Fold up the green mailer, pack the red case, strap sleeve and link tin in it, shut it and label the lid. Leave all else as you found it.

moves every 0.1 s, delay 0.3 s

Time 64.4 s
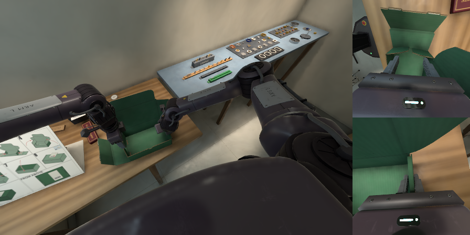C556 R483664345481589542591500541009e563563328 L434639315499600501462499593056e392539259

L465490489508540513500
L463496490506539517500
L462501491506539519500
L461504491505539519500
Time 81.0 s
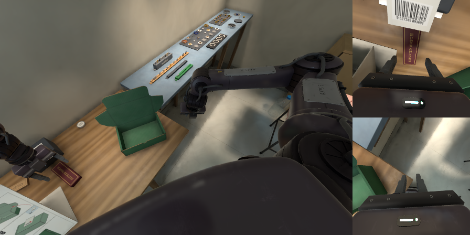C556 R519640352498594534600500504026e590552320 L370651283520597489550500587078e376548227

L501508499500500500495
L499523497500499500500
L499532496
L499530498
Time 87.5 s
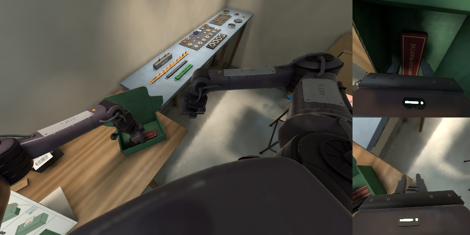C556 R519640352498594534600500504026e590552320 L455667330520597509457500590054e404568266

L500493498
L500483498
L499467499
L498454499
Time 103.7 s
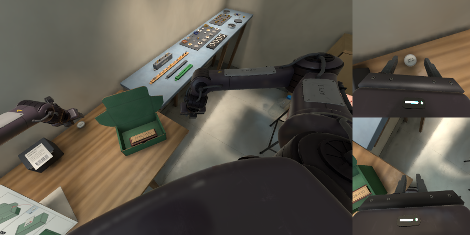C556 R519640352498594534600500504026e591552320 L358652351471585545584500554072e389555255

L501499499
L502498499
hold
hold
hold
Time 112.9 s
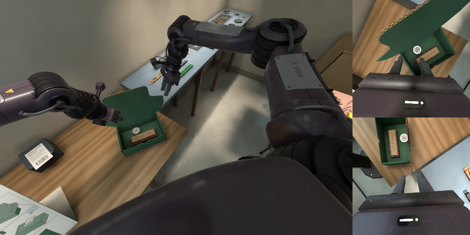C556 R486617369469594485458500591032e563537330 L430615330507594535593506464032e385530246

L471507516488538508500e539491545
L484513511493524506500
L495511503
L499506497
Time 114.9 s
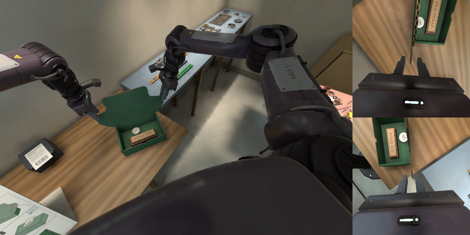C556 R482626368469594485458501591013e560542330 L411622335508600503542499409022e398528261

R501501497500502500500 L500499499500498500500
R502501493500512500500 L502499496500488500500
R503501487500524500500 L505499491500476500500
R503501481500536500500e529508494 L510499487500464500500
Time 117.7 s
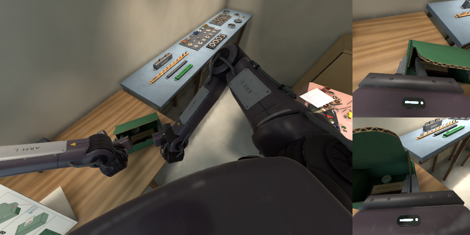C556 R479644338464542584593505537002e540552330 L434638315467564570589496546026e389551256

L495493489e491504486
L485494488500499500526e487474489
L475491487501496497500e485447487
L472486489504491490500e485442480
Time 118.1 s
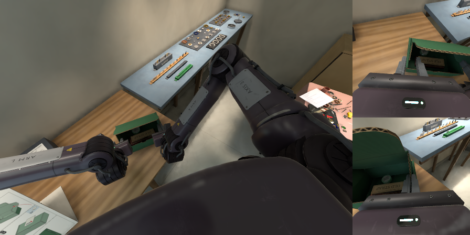C556 R479644338464542584593505537002e539552331 L435633309468564569590497544026e386560249

L482480497507481480500e489479478
L493476506509472472500e492515483
L497472511510467469500e499517498
L499470513511466467500e503491508
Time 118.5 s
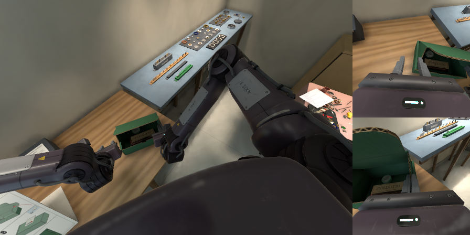C556 R479643338464541584593505537002e540552331 L425628304468565569584486553050e380543241

L501468514512465466500e506465512
L501467514512464466500e508452508
L508470515511467468500e513451510
L517477516509473473500e520459517
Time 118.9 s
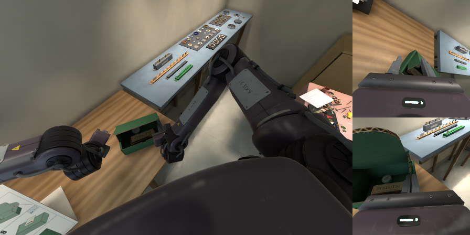C556 R479644338464541584593505537002e540552331 L424616309468570564533445577052e381540241

L531486518505483484500e533461533
L543496519502494494500e546467545
R501500500 L549501519e555473546
L548502517e557481540
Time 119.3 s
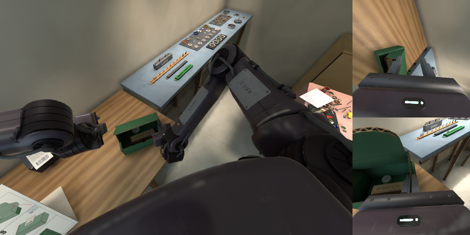C556 R479644338464542584593505537002e540552331 L429605316472574561472433569052e390521250

L533501510500500500500e538489524
L513500503e514497508
L501500499
hold
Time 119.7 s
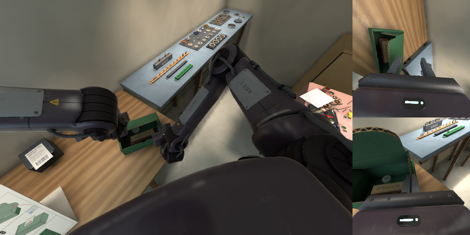C556 R479644338464542583593505538002e539552330 L448606324472574561469433567052e411511266

hold
hold
hold
hold
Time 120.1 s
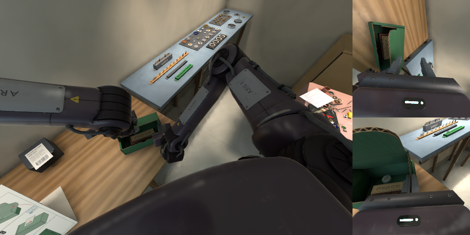C556 R479644338464542584593505537002e540552331 L449606325472574561469433567052e412511266

hold
L504507497
L507514494
L507516492
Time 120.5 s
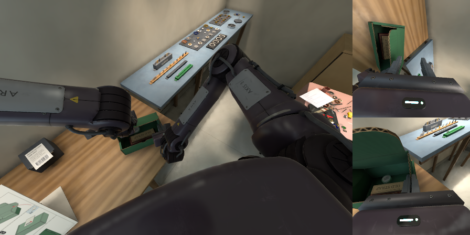C556 R479644338464542584593505537002e539552330 L449606325472574561469433568052e411511266

L505515491
L504516491
L503519493
L501521496
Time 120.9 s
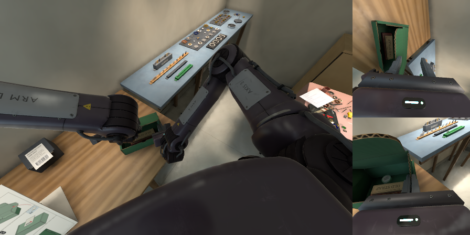C556 R479644338464541584593505538002e539552330 L452612322472574561469433567051e414515270

L500520500e504511507
L498519503
L498517504
L497514505
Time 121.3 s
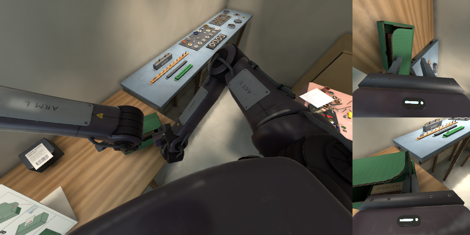C556 R479644339464541584593505537002e539552331 L452620320472575560469433568052e417520273

L497511505
L497507504
hold
L501494497
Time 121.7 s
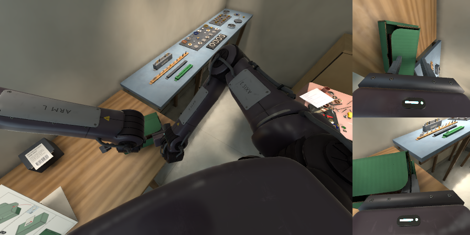C556 R479644339464541584593505537002e539552330 L452626322472575560469434568052e417524275

L502488494500500500500
L502486495497500499500
R500500498499499500512 L501488497495500498500
L500493498496500498500
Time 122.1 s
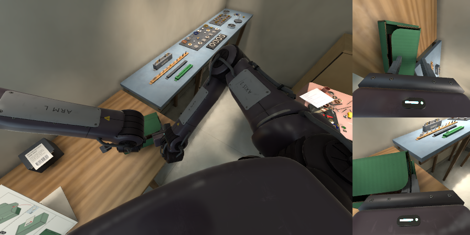C556 R479644338464541584593505537002e539553330 L452624321472575560469434568052e417523274

hold
hold
hold
hold
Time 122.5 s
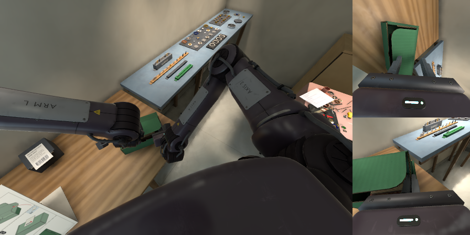C556 R479644338464542584593505537009e539552330 L452621321474579556467439572052e414520272

R500498498
R506493492501499499500
R511488486501498498500
R510489485
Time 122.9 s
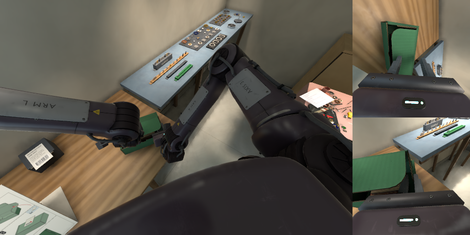C556 R479644338464542583592505538014e539552330 L452621321474579556467438572052e414520272

R508493488
R510496494
R515498502
R522499512497503501500
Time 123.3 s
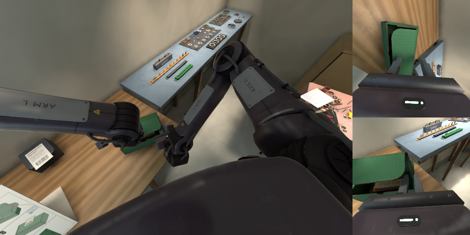C556 R483640333463542583592503539014e543551331 L452621321474579556467438572052e414520272

R526500518493506502500e513482501
R518502515485512505500e537496501
R506503509479517508500e561517498
R500503508477519509500e563534492
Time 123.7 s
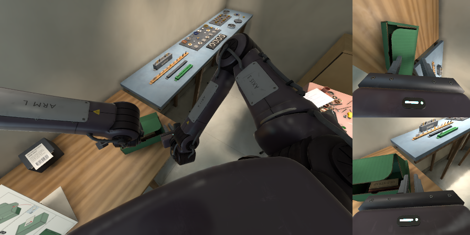C556 R492640337466546582593507535014e545544331 L452621321474579556467438572052e414520272

R499502509477518509500e541531489
R498501509477518508500e517518494
R494500509474520509500e506507497
R493501509472523510500
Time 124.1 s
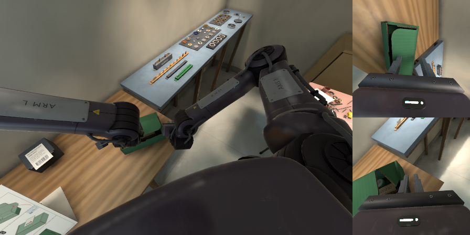C556 R493642341479568570597526504014e568555329 L452621321474579556467438572051e413520272

R493501508471524511500
R493500507470524511540
R492499507469523512540
R491499507470523512540
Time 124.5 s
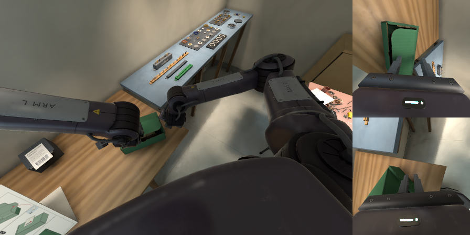C556 R491642346486589543586532460014e571557328 L452621321474579556467438572052e414520272

R490499506470523511540
R489500504471522511540
R484507501477518509540
R480516498484512506540
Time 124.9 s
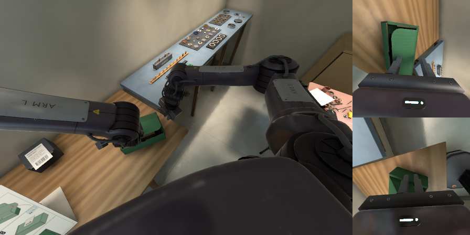C556 R488642350478598504560517421028e572559327 L452621321474579556467438572052e413520272

R484517497492506503530
R492514497
R498512497
R500511498
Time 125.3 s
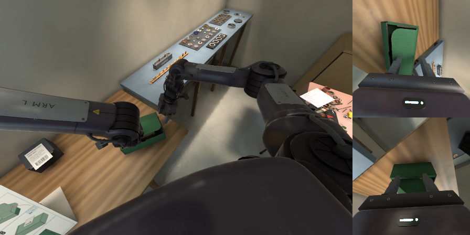C556 R481648350468593485542499409077e567564327 L452621320474579556467439572052e414520271

R500507499
L500500499
hold
hold
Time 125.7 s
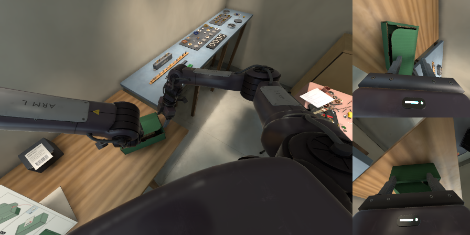C556 R480652350467593485541500409084e566566327 L452621321474579556467438572051e413520272

L509504506495501497500e501501501
L519508513490501495500
L524510516
L525511515498500499500
L520515512
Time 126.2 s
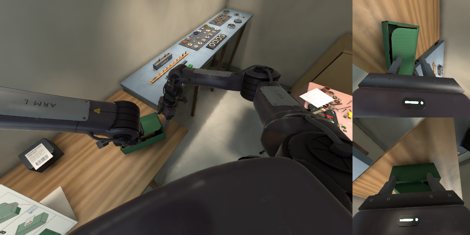C556 R480652351467593485541500409084e566566328 L455622323476582552466443575052e415521273

L514518509
L505518508501500499500
L499517508e504510504
L495517509
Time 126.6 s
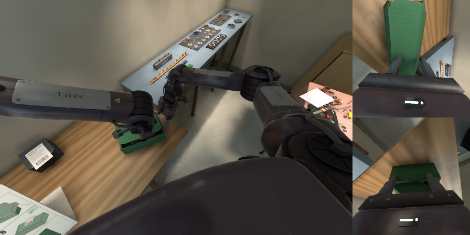C556 R480652351467593485541500409084e565566327 L464628328477585548466447578052e422527279

L496517508
L496515507
L496514504
L497513501
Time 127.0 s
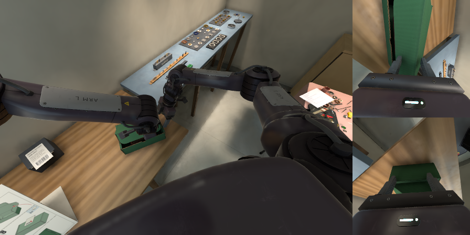C556 R480652351467593485541500409084e565566328 L464636332478585548465448578052e424531280

L498512497
L499512496
L499512494499500500503
L501505489493500497500
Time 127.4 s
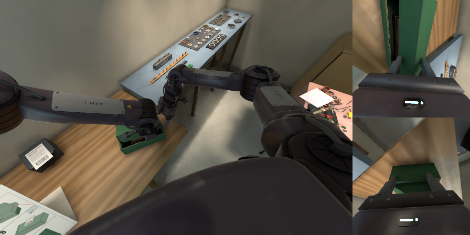C556 R480652351467593485541500409084e565566328 L464641333478585548465447577052e424535281

L504498484488500495500e493495497
L505495482489500495500
L505497483492500497500
L504505488496500498500
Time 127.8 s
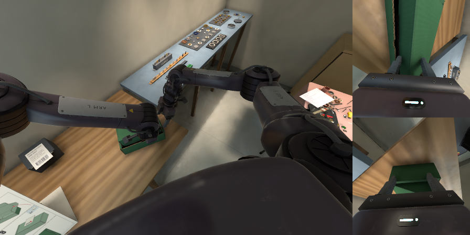C556 R480652350467593485541500409084e565566327 L465644330481588543464453580053e423535280

L502513492498500499500
L501517495
L500518496
L500516497
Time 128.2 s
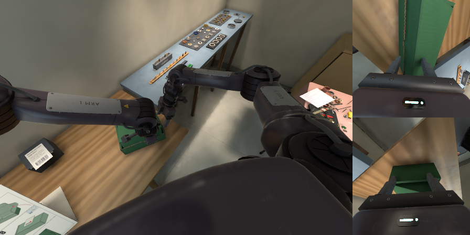C556 R480651350467593485541500409084e566566327 L467644324485592535462462584056e422536280

L499513498
L499508499
R500502498 L499502499
R500496498 L499494499e501494500
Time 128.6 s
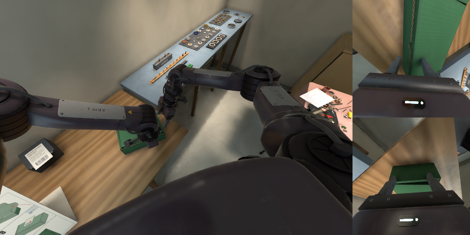C556 R480651350467593485541500409084e565566327 L468651323485593534462462585056e423541281

R500486499500501499500 L499485499
R503471500 L500474499
R507464501 L500468498
R505474500 L501478498
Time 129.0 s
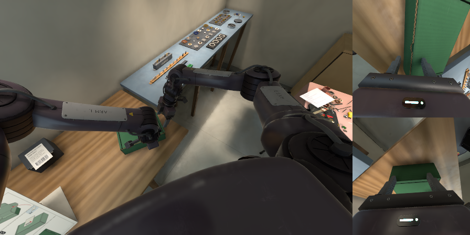C556 R480651350468593485541500409084e566565327 L468651323485593534462463585055e423539280

L500492498
hold
R499500500
hold
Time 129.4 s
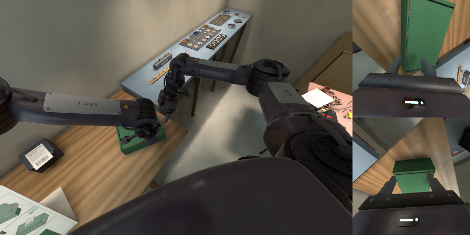C556 R482640351468593485540500409084e569561328 L468642323485593534462463585055e421534279

hold
R500498497
R499498498 L499500498
hold
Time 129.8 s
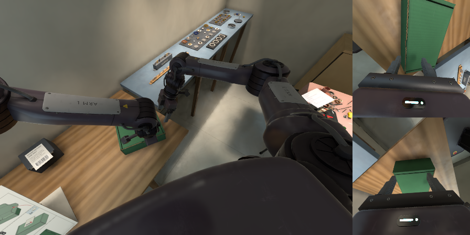C556 R482640351468593485541500409084e569561327 L468642323485593534462463585055e422534279

hold
hold
hold
L478499491500503501478e482493491
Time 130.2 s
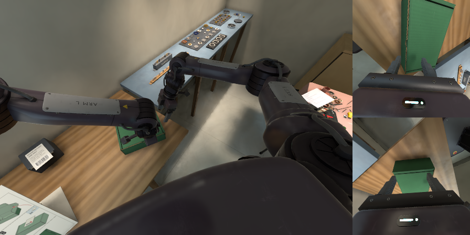C556 R482639351468593485541500409084e569561327 L468642323485593534462463585055e421534279

Re498497501 L456499483501506502500e464488481
L446499480501507502500e457487474
L446499481501506502500e454496469
L447498484501505502500e449510462
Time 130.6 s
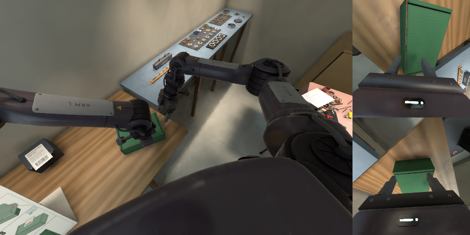C556 R482639351467593485540500409084e568560327 L458641319485592535466462586055e413531275

L447499486501503503500e451516458
L446499488502502504500e456516453
L446499490502502504500e461519449
L446498492503501504500e467520447
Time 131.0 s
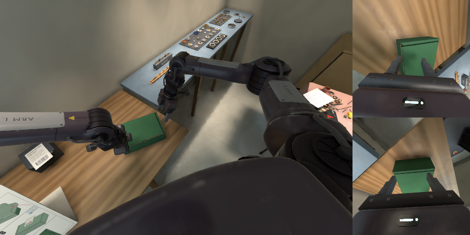C556 R482639351468593485541500409084e569560328 L435641313484591538474460588055e393533259

R500499498 L444498494503500504500e475515450
L444498496503498505500e484508459
L444499498503497505500e488511463
L444498499504494505500
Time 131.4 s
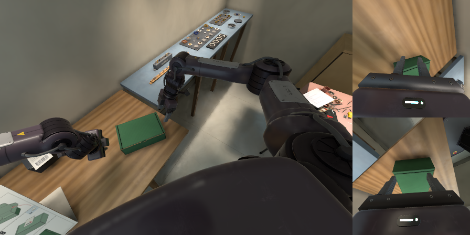C556 R482639351468593485541500409084e570560328 L411640309480589541478455587033e378540236

L444498498504490505500
L444497494504485505500
L444496488504480505500
L447493480503474504500e498499496
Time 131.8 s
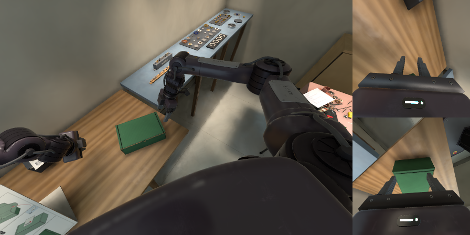C556 R482639351468594485541500409084e570560328 L386640309469585543474449582033e374543221

L450489472502470504500e500497500
L453486466501468503500e499498501
L459487465500469501500e501499502
L475495478500480501500
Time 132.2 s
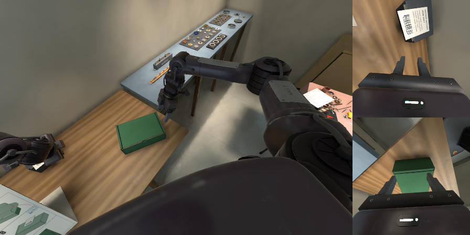C556 R482639351468594485541500409084e570560328 L362637301450581532449443565033e374543216

L493505491
L501505498
L502501500500500500500
hold
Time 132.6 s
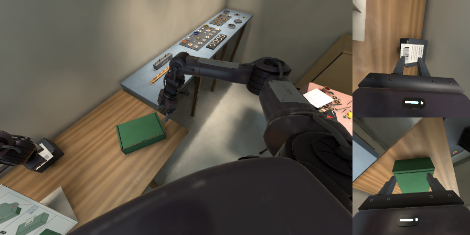C556 R482639351468594485541500409084e570560328 L351636291442580515433442547033e374544216

hold
hold
hold
L502499501
L502498501
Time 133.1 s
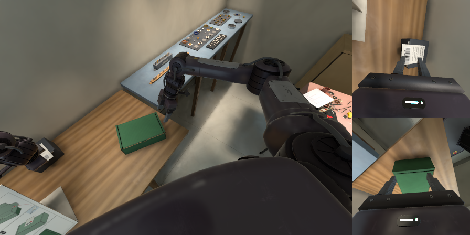C556 R482639351468594485541500409084e570560328 L351637291442580515433443547033e374544216

L502498500
hold
hold
L499512500500501500500
L497525500500502500500
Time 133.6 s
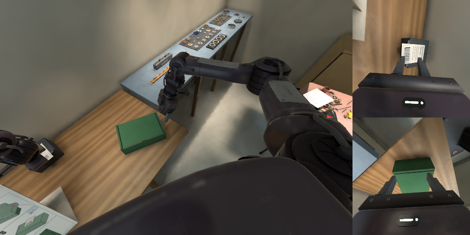C556 R482639351468594485541500409084e570560328 L351636291442580515433443547033e374544216

L497528500
L499523500
L499516501
L497509502
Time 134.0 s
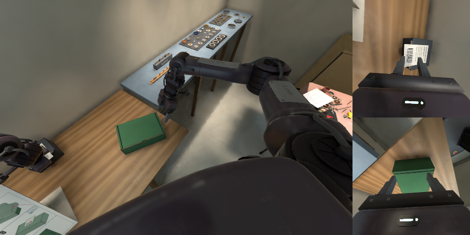C556 R482639351468594485541500409084e570560328 L350645292442580516434443548033e374547219

L495504504
L494500505e501498510
L496495503
L498491501
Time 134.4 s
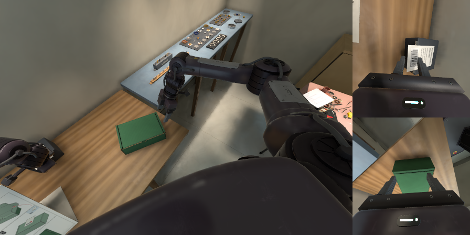C556 R482639351468594485541500409084e570560328 L348650293442580516434443548033e375549221

L498488501
L497486502
L498490502
hold
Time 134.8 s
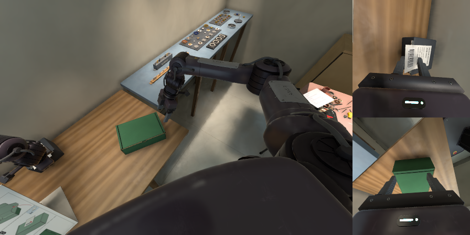C556 R482639351468594485541500409084e570560328 L346647294443580516434443548033e375547221

hold
L501499499500500500466
hold
R501499499
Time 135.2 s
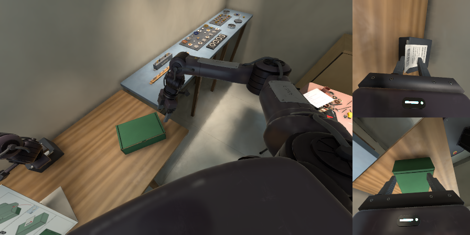C556 R482639351468594485541500409084e570560328 L346645295443580516434443548033e375546221

hold
hold
hold
hold
